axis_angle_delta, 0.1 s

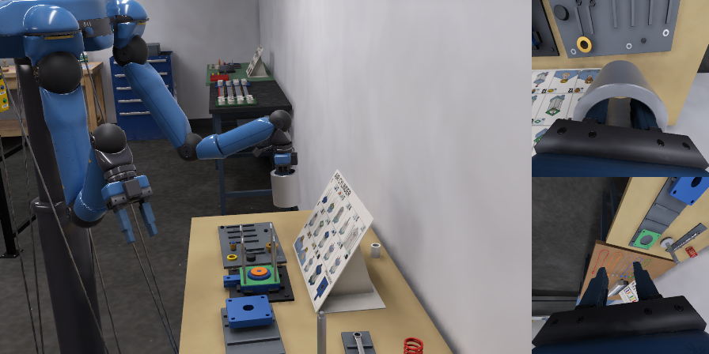R 383 -470 332, 40 -33 -86, 64 77 0, 43. L 578 235 197, 7 0 -100, -9 100 0, 36. Base. Camera 904 -1527 843, -21 92 -32, 98 21 -3

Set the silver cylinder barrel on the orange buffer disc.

right position: 0.0 0.0 0.0; rotation: 0.45 -0.85 0.27 0.1
left position: -3.2 -3.9 1.8; rotation: -0.24 -0.86 0.45 3.3; gripper: 4.0
base: 0.0 0.0 0.0
